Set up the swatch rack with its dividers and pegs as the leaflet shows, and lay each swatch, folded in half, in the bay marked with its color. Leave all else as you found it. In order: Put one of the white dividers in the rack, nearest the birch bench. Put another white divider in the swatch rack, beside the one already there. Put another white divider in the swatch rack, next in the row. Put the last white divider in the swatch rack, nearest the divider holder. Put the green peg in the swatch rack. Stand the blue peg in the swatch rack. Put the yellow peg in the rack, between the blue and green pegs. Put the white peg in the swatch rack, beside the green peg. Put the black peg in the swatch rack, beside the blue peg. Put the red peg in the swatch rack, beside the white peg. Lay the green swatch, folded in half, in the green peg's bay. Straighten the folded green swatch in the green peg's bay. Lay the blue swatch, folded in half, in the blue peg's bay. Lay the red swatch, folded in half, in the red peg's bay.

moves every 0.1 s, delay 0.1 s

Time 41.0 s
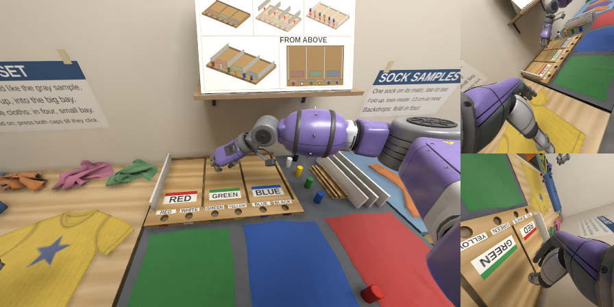C537 R496595359491586550403505474022t515529624i521565625m504565626r488566622e587540311 L397573261500600500462500408096t515512623i521394624m504394625r487393622e389523166 E472536

R546500504
R545500503
R546500503
R546500503
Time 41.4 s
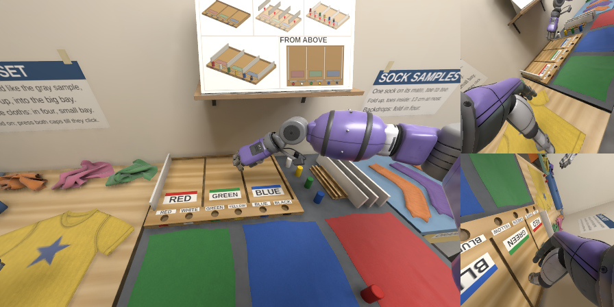C537 R517595360492586550403505475022t515529624i521565625m504565626r488566622e599539301 L397573261500600500462500408096t515512623i521394624m504394625r487393622e389523166 E472536

R546501503500500499500
R546500504
R545500504
R546500503
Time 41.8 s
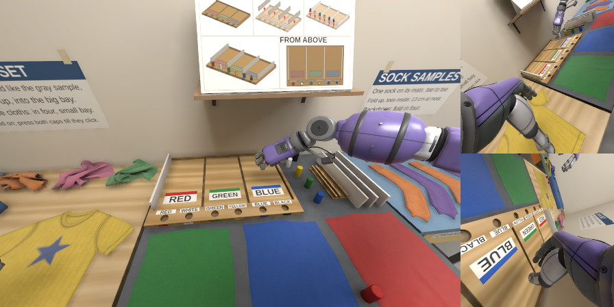C537 R537595361492586551403506475022t515529624i521565625m504565626r488566622e608536291 L397573261500600500462500408096t515512623i521394624m504394625r487393622e389523166 E472536

R545500503
R545500503500501499500
R545501503
R545501503e506500488 Le500499500
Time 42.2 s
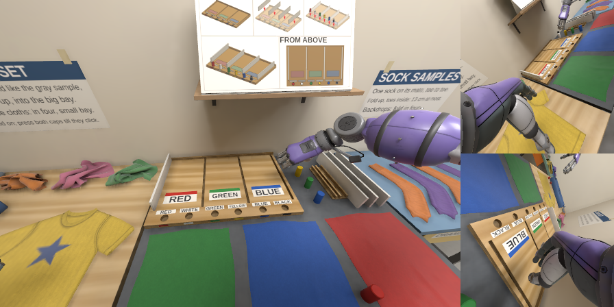C537 R557595363493586551403506475022t515529624i521565625m504565626r488566622e613534283 L397573261500600500462500408096t515512623i521394624m504394625r487393622e389523166 E472536

R543500503e505501490
R537499503e504501494
R526500501
R513500501
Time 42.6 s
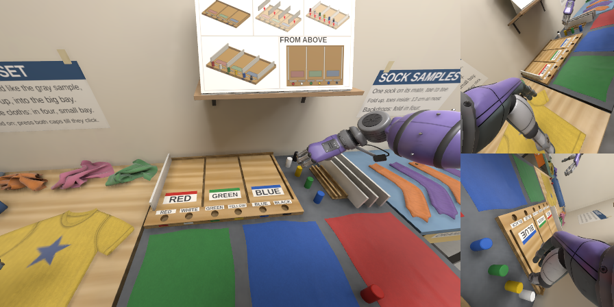C537 R574594364493586551403506475022t515529624i521565625m504565626r488566622e615534279 L397573261500600500462500408096t515512623i521394624m504394625r487393622e389523166 E472536

R504501500
hold
hold
hold
B498496500
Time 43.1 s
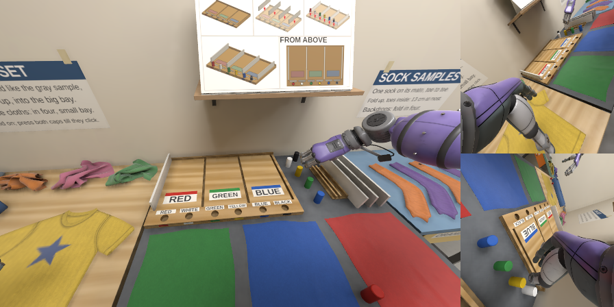C537 R576595364493586551403507476022t515529624i521565625m504565626r488566622e615534279 L397573261500600500462500408096t515512623i521394624m504394625r487393622e389523166 E472536

B496490500
B493483500
B491477500
B489472500
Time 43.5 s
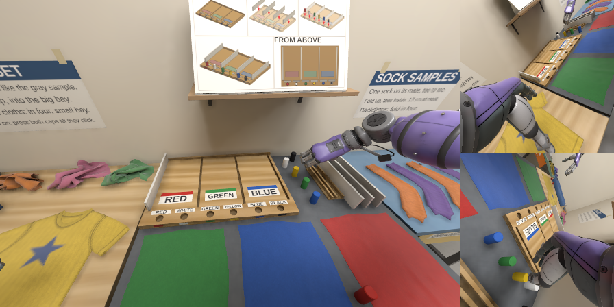C536 R579594359493586551403507475022t515529624i521565625m504565626r488566622e617533274 L400573256500600500462500407096t515512623i521394624m504394625r487393622e392523161 E472536

B487469500
B486467500
B486467500
B488469500
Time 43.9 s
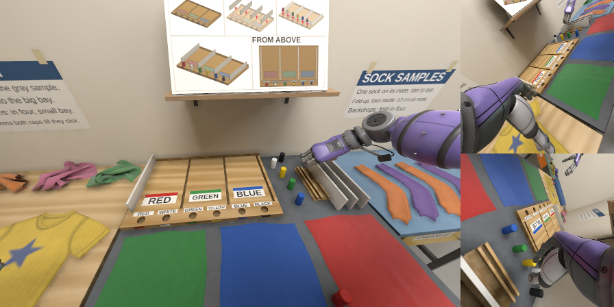C536 R580594366493586551404507474022t515529624i521565625m504565626r488566622e618533281 L401573261500600500463500407096t515512623i521394624m504394625r487393622e393522166 E472536

B489472501
B491477501
B493482500
R499499500 B495488500
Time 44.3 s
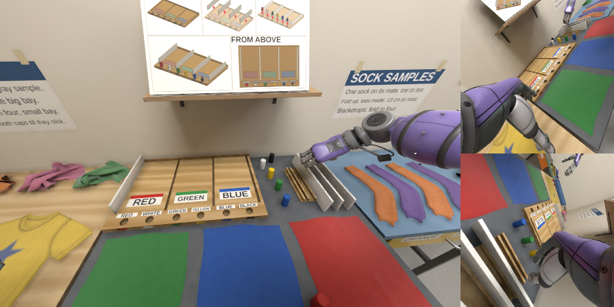C537 R580596360493586551403507476022t515529624i521565625m504565626r488566622e618535275 L401575258500600500462500408096t515512623i521394624m504394625r487393622e392524163 E472536

hold
hold
hold
B500499500
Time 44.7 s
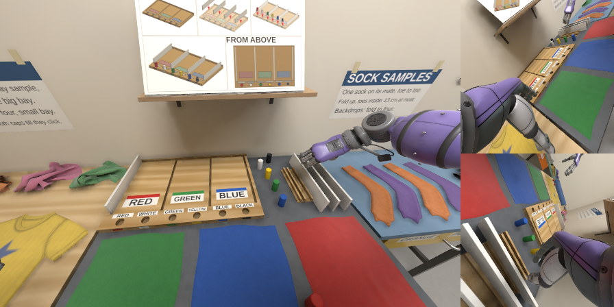C536 R582595361493586551403507475022t515529624i521565625m504565626r488566622e621534277 L402574259500600500462500407096t515512623i521394624m504394625r487393622e396523164 E472536

hold
hold
hold
hold
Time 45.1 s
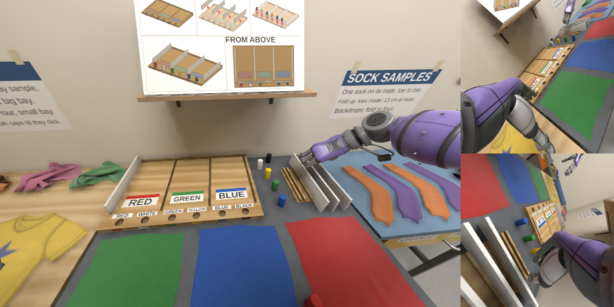C536 R582595361493586551403507475022t515529624i521565625m504565626r488566622e621534276 L403574259500600500462500407096t515512623i521394624m504394625r487393622e395523164 E472536

R500501500
R502504500
R502505500
R501505500
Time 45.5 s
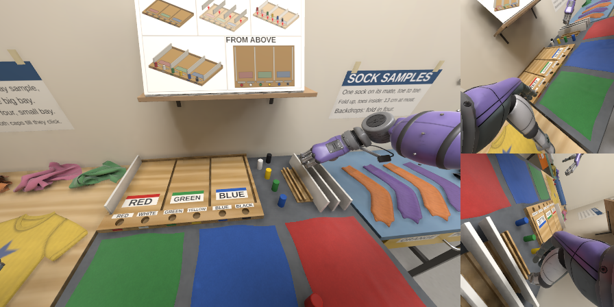C536 R582596361493586551403507475022t515529624i521565625m504565626r488566622e621534277 L403574259500600500462500407096t515512623i521394624m504394625r487393622e396523164 E472536

R501505500
R502505500
R502505500
R502506500
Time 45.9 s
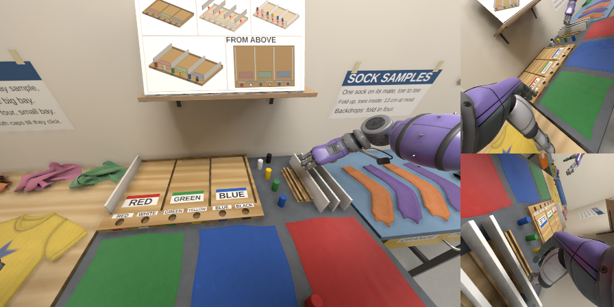C536 R583598361493586551403507475022t515529624i521565625m504565626r488566622e621534277 L403574259500600500462500407096t515512623i521394624m504394625r487393622e396523164 E472536

R502506500
R502506499
R501506499
R501505500
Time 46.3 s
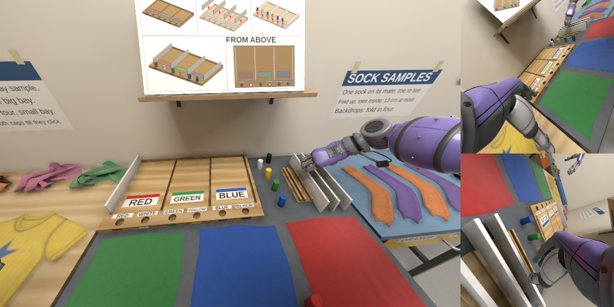C536 R584601361493586551403507475022t515529624i521565625m504565626r488566622e621535277 L403574259500600500462500407096t515512623i521394624m504394625r487393622e396523164 E472536

R502505500
R502506500
R501506500
R500505500
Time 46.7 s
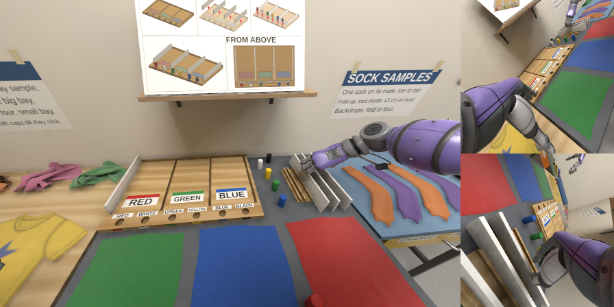C536 R585603361493586551403507475022t515529624i521565625m504565626r488566622e621535278 L403574259500600500462500407096t515512623i521394624m504394625r487393622e396523164 E472536

R500505500
R500506500
R500506500
R500506500
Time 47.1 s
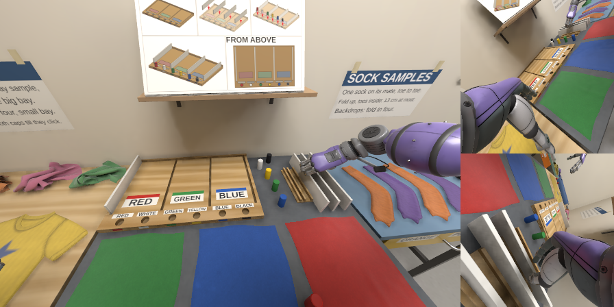C536 R585606361493586551403507475022t515529624i521565625m504565626r488566622e620535279 L403574259500600500462500407096t515512623i521394624m504394625r487393622e396523164 E472536

R500505500
R499505500
R499505500
R498506500
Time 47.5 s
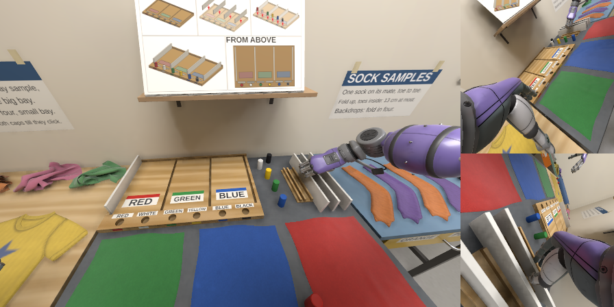C536 R584608361493586551403507475022t515529624i521565625m504565626r488566622e620536279 L403574259500600500462500407096t515512623i521394624m504394625r487393622e396523164 E472536

R498505500
R498505499
R498505499
R497505500
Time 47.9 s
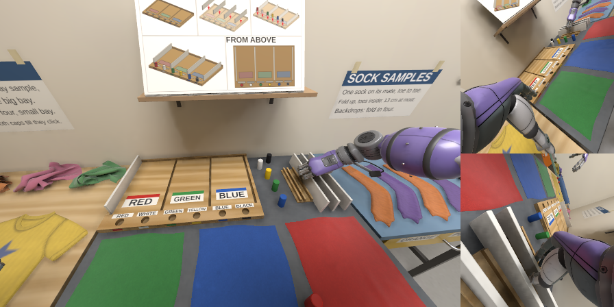C536 R583610361493586551403507475022t515529624i521565625m504565626r488566622e620536280 L403574259500600500462500407096t515512623i521394624m504394625r487393622e396523164 E472536

R497504500
hold
R500501500
hold
hold
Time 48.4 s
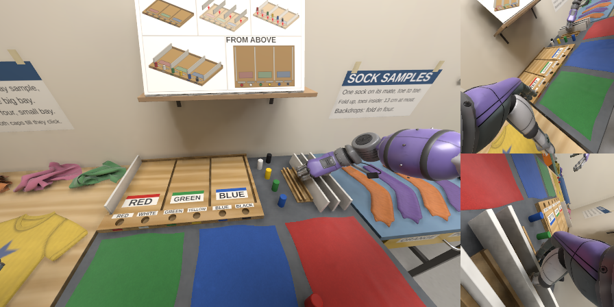C536 R583612361493586551403507475022t515529624i521565625m504565626r488566622e619536281 L403574259500600500462500407096t515512623i521394624m504394625r487393622e396523164 E472536

Rt500505500i500496500m500495500r500496500
Ri500495500m500494500r500495500
Rt500505500i500495500m500494500r500495500
Rt500504500i500495500m500494500r500495500
Rt499504500i500495500m500494500r500495500
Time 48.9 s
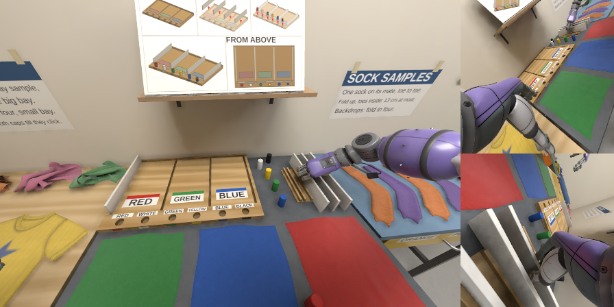C536 R583612361493586551403507475012t516533624i521561625m504560626r488561622e619536281 L403574259500600500462500407096t515512623i521394624m504394625r487393622e396523164 E472536

Rt499504500i500495500m500494500r500495500
Rt500501500i500499500r500495500
Rt501511496i500494497m500497498r500494500
R500500500t503524490i499487494m501495496
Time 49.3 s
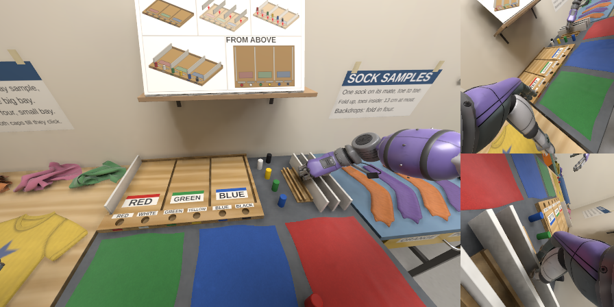C536 R583612361493586551403507475006t515535625i521558626m504554626r488555622e619536281 L403574259500600500462500407096t515512623i521394624m504394625r487393622e396523164 E472536

Rt504534482i499481491m501491494
Rt504532484
Ri498480491m500489494r501494497
hold
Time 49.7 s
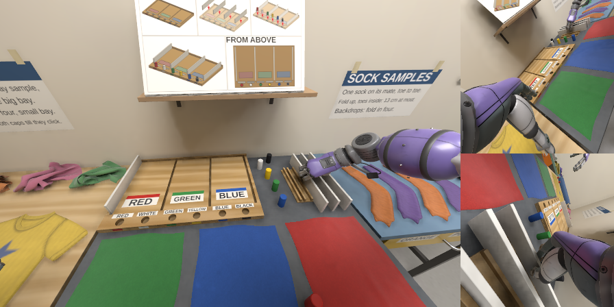C536 R582612361493586551403507475002t517539623i523557625m504554625r487552622e619536281 L403574259500600500462500407096t515512623i521394624m504394625r487393622e396523164 E472536

Rm501490495
Rt501531484r501496498
R501497499
R502489499
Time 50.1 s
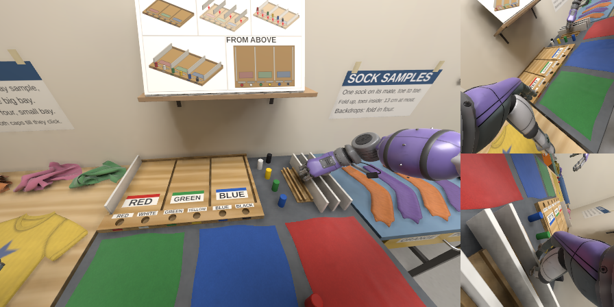C536 R582612361493586551403506476001t518538624i526556625m504553625r488550621e619536281 L403574259500600500462500407096t515512623i521394624m504394625r487393622e396523164 E472536

R502481500i494479490
R501478500
R501478500
R500478500t500530485r500499500
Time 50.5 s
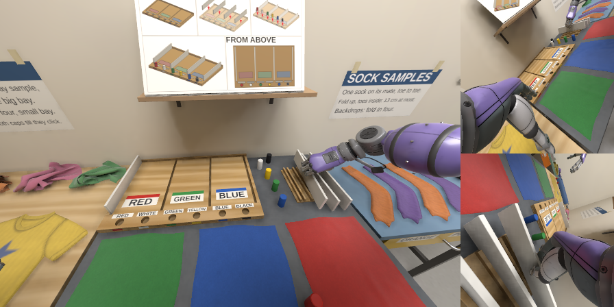C536 R583605361493586551403507476001t518540623i518557625m504553625r488548620e620535278 L403574259500600500462500407096t515512623i521394624m504394625r487393622e396523164 E472536

R500481500
R500490500t498528486i503479491m501492496
R500497500500501500500
R500500500i501478490r500498499
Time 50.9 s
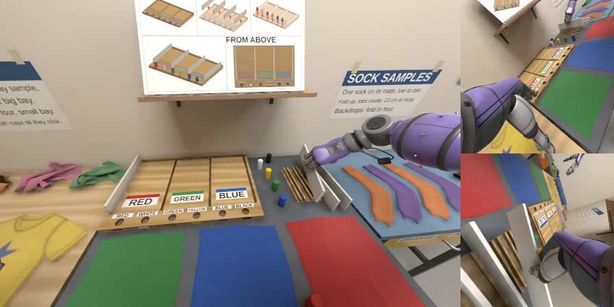C536 R583598361493586551403507475000t519540623i519558625m504553625r488548620e621534277 L403574259500600500462500407096t515512623i521394624m504394625r487393622e396523164 E472536

hold
Rt497530484i495482491r501495498
hold
Ri502480491r500499500
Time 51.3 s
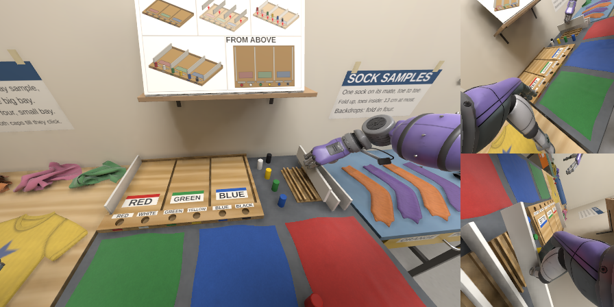C536 R583598361494586551403507476001t518539623i517556625m505553625r488546620e621534276 L403574259500600500462500407096t515512623i521394624m504394625r487393622e396523164 E472536

hold
Rt496529486i501478490
R497499500t496530485i495481491
R489499499501499499500
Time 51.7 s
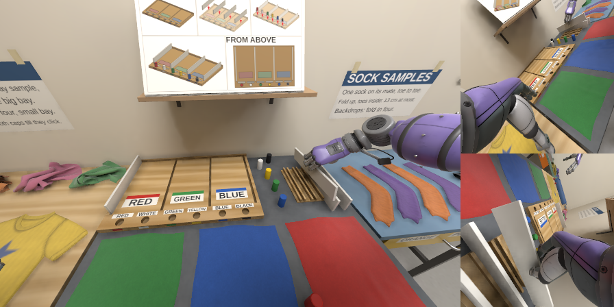C536 R583598361494586551403507476001t518538623i524555625m505554626r488549621e621534276 L403574259500600500462500407096t515512623i521394624m504394625r487393622e396523164 E472536

R479498498502499498500
R468497497503499498500
R460497496504498498500
R456497496503498498500
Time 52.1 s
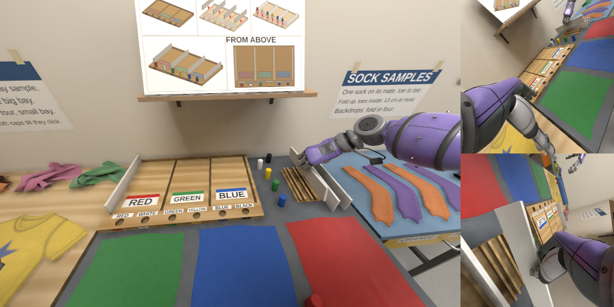C536 R575597360495585553404510475001t517539623i522556625m505554626r488548621e621534277 L403574259500600500462500407096t515512623i521394624m504394625r487393622e396523164 E472536

R457498496502498499500
R458499496501498500500t496530485r501496498
R457500496501498500500
R458500496501498500500
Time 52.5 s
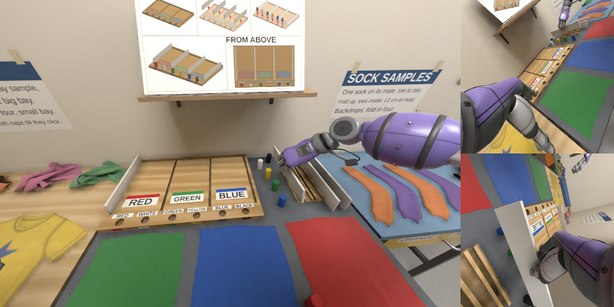C536 R555596359495583556405513473001t517539623i522556625m505554626r488548621e619535282 L403574259500600500462500407096t515512623i521394624m504394625r487393622e396523164 E472536

R457501496500497500500
R458501496r501495497
R457501496500498501500
R457500497500498501500e482503523
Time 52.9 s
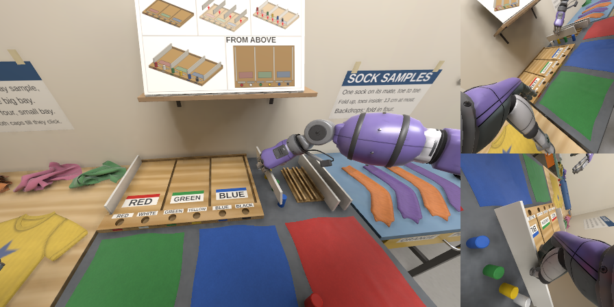C536 R537597357494583556406513470001t517539623i522556625m505554626r488548621e613538290 L403574259500600500462500407096t515512623i521394624m504394625r487393622e396523164 E472536

R457501497500498500500e480503523
R457501498500498500500e476506524
R458503498500498500500e475506523
R458502499500498500500t495529485r501494497
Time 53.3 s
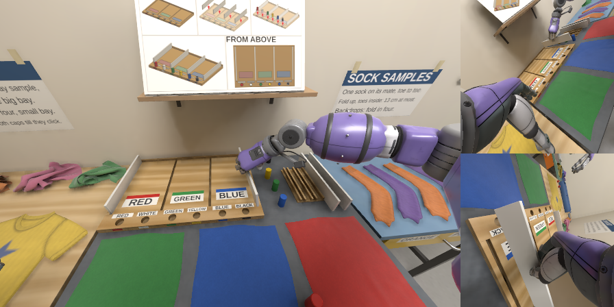C536 R518597356492583555406513467001t517538623i522556625m505554626r488548621e604540300 L403574259500600500462500407096t515512623i521394624m504394625r487393622e396523164 E472536

R457503499500498500500
R457502500500498500500
R458502500501498500500
R457502499501498501500
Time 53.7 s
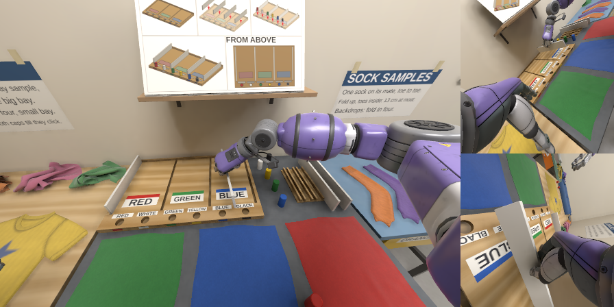C536 R499599356490583555407513464001t517538623i522556625m505554626r488548621e591543310 L403574259500600500462500407096t515512623i521394624m504394625r487393622e396523164 E472536

R457503499500498501500e465503516
R457504500500498500500
R458503502
R458505503r501493496
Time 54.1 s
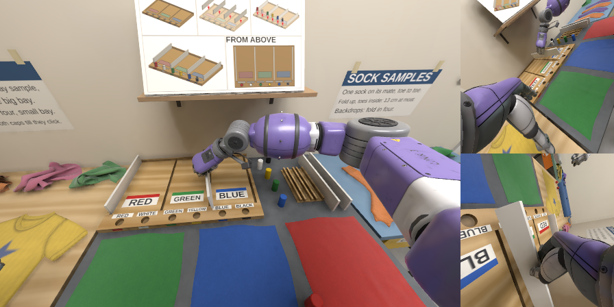C536 R480600356489583555408513462001t517538623i522556625m505554626r488548621e575544317 L403574259500600500462500407096t515512623i521394624m504394625r487393622e396523164 E472536

R457505504
R457506505t494529486
R458506505
R459506505e458504500
